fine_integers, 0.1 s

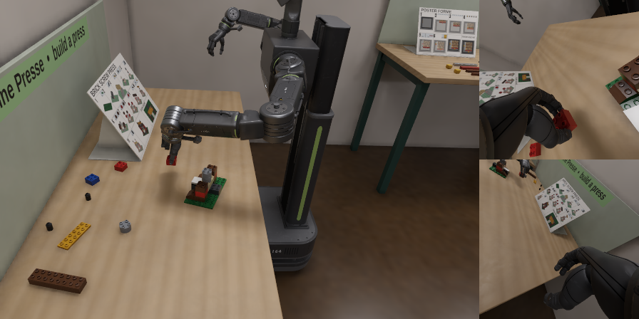R 311 -439 201, 0 0 -100, 82 57 0, 40, tips 13 13 105, 20 65 105, 5 65 105, -9 34 55, -18 33 50. L 469 358 82, 19 10 -98, 2 99 11, 26, tips 13 -20 104, 19 -59 105, 6 -59 105, -9 -35 47, -18 -35 43. Base. Camera 361 1317 737, -10 -82 -56, -99 7 8
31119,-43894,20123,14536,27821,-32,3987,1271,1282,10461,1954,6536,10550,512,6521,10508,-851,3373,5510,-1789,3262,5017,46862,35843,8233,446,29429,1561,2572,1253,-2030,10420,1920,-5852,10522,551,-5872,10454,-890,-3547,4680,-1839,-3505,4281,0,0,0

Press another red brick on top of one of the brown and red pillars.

31071,-43906,20137,14534,27819,-40,3981,1267,1291,10461,1950,6533,10552,511,6587,10574,-860,3375,5480,-1727,3256,4947,42200,36596,10251,1980,29351,1206,1083,1588,-5332,9012,1742,-3990,9878,468,-4198,9761,-909,-3566,4661,-1800,-3506,4271,-13,-17,1
